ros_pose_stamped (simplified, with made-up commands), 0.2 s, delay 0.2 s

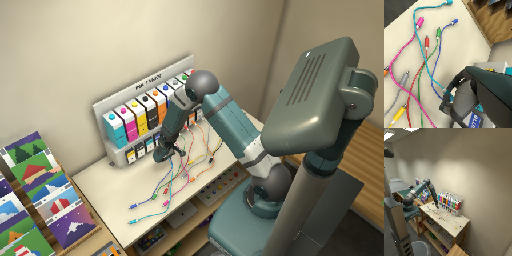R 550 -32 62, 8 -57 -81, 42 76 -49, 1, tips 17 35 106, 19 56 107, 7 46 62. Base. Camera -111 531 1197, 46 -50 -74, -73 -68 1
pose: {position: {x: 0.5500, y: -0.0317, z: 0.0619}, orientation: {x: 0.196, y: 0.932, z: -0.287, w: 0.102}}
gripper: {position: 0.0011}
thumb: {thumb_x: 0.0175, thumb_y: 0.0348, thumb_z: 0.1064}
index: {index_x: 0.0186, index_y: 0.0561, index_z: 0.1075}
middle: {middle_x: 0.0068, middle_y: 0.0458, middle_z: 0.0620}
base: {forward: 0.0000, left: 0.0000, turn_left: 0.000}

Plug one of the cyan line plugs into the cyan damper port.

pose: {position: {x: 0.5975, y: -0.0242, z: 0.0503}, orientation: {x: 0.059, y: 0.943, z: -0.310, w: 0.105}}
gripper: {position: 0.0000}
thumb: {thumb_x: 0.0205, thumb_y: 0.0600, thumb_z: 0.0913}
index: {index_x: 0.0246, index_y: 0.0322, index_z: 0.0855}
middle: {middle_x: 0.0068, middle_y: 0.0453, middle_z: 0.0625}
